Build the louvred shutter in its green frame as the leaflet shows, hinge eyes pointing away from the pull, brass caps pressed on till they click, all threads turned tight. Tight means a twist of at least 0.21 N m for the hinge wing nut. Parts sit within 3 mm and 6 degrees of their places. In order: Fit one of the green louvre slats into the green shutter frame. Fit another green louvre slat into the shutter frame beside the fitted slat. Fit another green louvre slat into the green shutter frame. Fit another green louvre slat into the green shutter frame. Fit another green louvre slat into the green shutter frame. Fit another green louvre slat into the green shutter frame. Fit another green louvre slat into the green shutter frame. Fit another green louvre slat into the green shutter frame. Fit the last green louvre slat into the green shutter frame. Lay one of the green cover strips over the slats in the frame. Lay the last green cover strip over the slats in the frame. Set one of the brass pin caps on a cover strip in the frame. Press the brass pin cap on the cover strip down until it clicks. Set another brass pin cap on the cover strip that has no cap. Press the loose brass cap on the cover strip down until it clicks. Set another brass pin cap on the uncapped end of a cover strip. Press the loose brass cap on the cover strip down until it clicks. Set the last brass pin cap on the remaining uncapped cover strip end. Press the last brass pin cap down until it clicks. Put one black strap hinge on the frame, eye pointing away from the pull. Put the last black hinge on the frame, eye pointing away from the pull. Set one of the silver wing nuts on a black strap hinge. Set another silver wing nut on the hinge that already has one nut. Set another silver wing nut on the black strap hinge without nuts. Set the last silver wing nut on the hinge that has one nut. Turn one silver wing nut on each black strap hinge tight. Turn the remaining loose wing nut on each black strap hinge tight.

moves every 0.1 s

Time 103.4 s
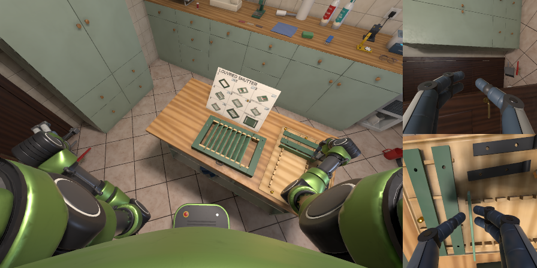C561 R664712333500600500451500413014t500484646i512514646m488515647e586648267 L352629323429526565516596479020t500519646i512482647m488482647e436657250

R499505499500501500500
R499512499
R499520499
R500524499
R500524499
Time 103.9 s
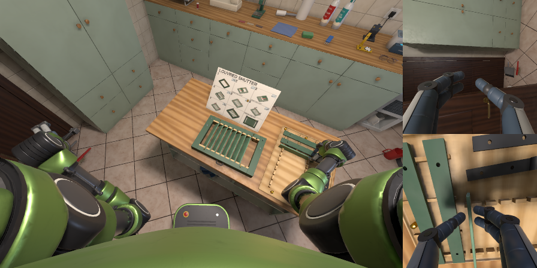C561 R664720333499600500450499413014t500484646i512514646m488515647e587648267 L352629323429526565516596479020t500519646i512482647m488482647e436657250

R500519499t500505500i500497500m500496500
R499511499i500496500m500495500
Rt500505500m500495500
Rt500505500i500496500m500495500
Rt500503500i500496500m500494500
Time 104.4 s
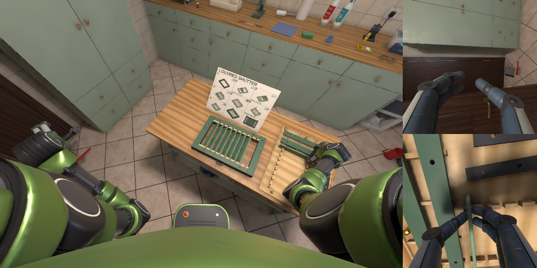C561 R664724333500600500450500413004t500489646i512511647m488510647e588647268 L352629323429526565516596479020t500519646i512482647m488482647e436657250

Rt500500499i500498500m500499499
Rt500512494i500492497m500490496
Rt500524487i500484492m500482491
R500498500t500531480i500477487m500476486
R500490500t500529481m500475486
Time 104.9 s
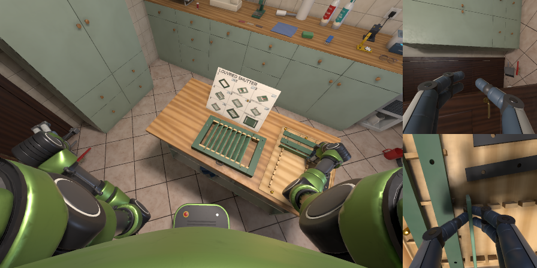C561 R663724333499600500450500413000t500492644i512509646m488509647e587647268 L352629323429526565516596479020t500519646i512482647m488482647e436657250

R500480500
R499465500t500528483
R495455501501498499500
R473463506506485498500
R448479512510470497500
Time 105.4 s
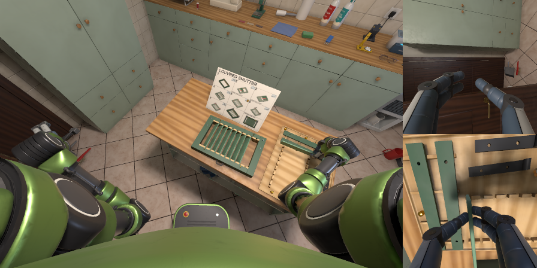C561 R659710335501600503458504409000t500492644i512509646m488509647e584649265 L352629322429526565516596479020t500519646i512482647m488482647e436657250

R431492517514458497500
R425497519516454497500
R424499520518453500500
R424500521518453503500
R425500521517453505500
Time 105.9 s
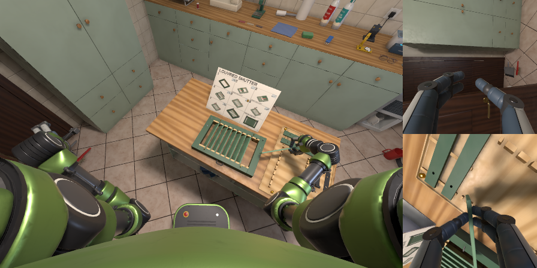C561 R630708343495597523517524404000t500492644i512509646m488509647e571655257 L352629323429526565516596479020t500519646i512482647m488482647e436657250

R426500522516453507500
R426501522515453510500
R427501522514454512500
R434503520511458512500
R444507516509465511500
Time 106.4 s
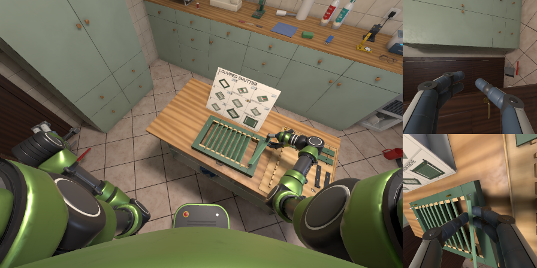C561 R595709353461588528570548447000t500492644i512509646m488509647e572653263 L352629323429526565516596479020t500519646i512482647m488482647e436657250

R463513510505476508500
R481517504
R493513501
R498507499501499501500t500527484i500476487m500474486
hold
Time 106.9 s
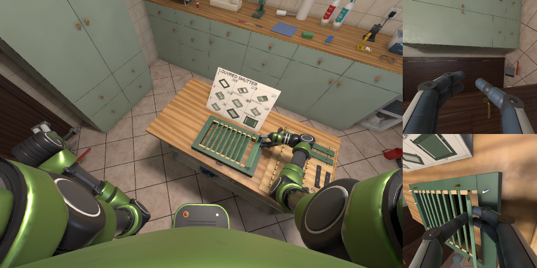C561 R588714355452584524574554460000t500492644i512509646m488509647e576650270 L352629322429526565516596479020t500519646i512482647m488482647e436657249

hold
hold
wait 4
R501499501499500500500
R503500503498499499500
R503500505
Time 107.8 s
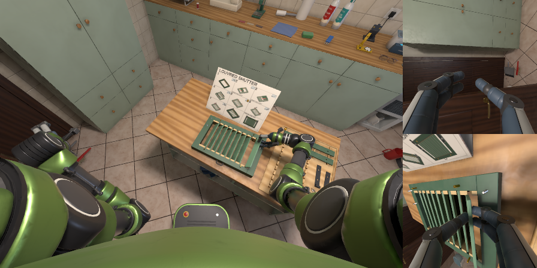C561 R588715356452584524574554460000t500492644i512509646m488509647e577650271 L352629322429526565516596479020t500519646i512482647m488482647e436657250

R502502503499499499500
R500505501
R500506499
R499506499
R498505500
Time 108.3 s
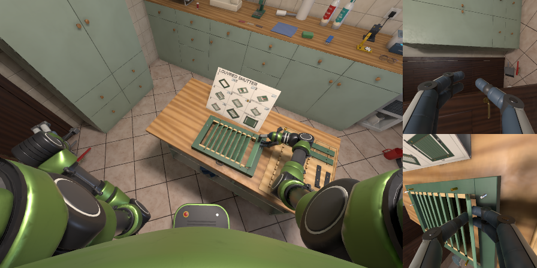C561 R589717356452585523575553460000t500492644i512509646m488509647e578649273 L352629322429526565516596479020t500519646i512482647m488482647e436657249

R497505501
R496505502
R496504501
hold
R499501500
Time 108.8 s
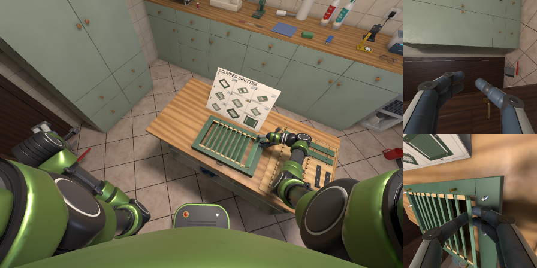C561 R587719357453585523575553460000t500492644i512509646m488509647e578648274 L352629322429526565516596479020t500519646i512482647m488482647e436657250

hold
hold
R500499499t500525486i500477487m500475486
Rt500513494i500488494m500487494
Rt500499500i500500501m500500501
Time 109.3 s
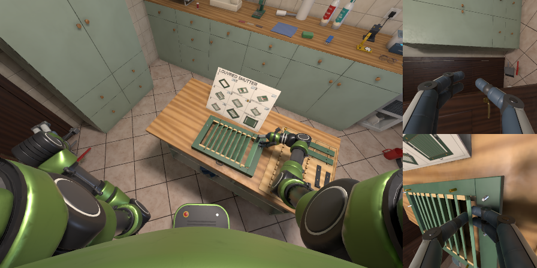C561 R587719357453585523575553460001t500491645i512509646m488509647e578648274 L352629322429526565516596479020t500519646i512482647m488482647e436657250

Rt500499500i500502500m500502500
Rt500498500i500503500m500503500
Rt500497499i500504499m500503499
Rm500503499
Ri500502500
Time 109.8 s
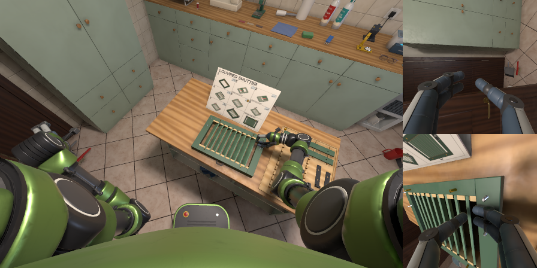C561 R587719357453585523575553460009t500487644i512514646m488513646e578648274 L352629322429526565516596479020t500519646i512482647m488482647e436657249

Rt500498500m500502500
R501496498t500498501
R503492497
R507486495
R512482493t500498500i500502500m500502500
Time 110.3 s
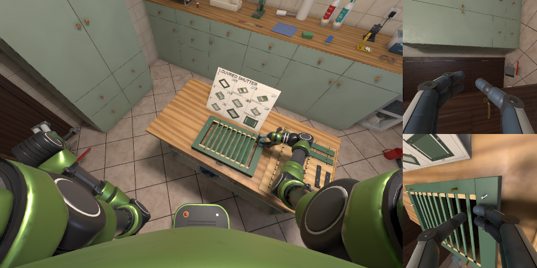C561 R589716356453585523575552460012t500485645i512514646m488515646e578649273 L352629322429526565516596479020t500519646i512482647m488482647e436657249

R512480493t500490500i500510500m500510500
R508482494t500484500i500515500m500515500
R504487496
R501492498
hold
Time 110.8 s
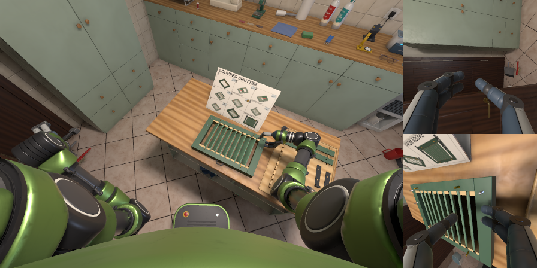C561 R592710355453585523575552460043t500469645i512529646m488529647e578649271 L352629322429526565516596479020t500519646i512482647m488482647e436657250

hold
hold
B500499500
B497493500
B493483501
R502500498 B489471501
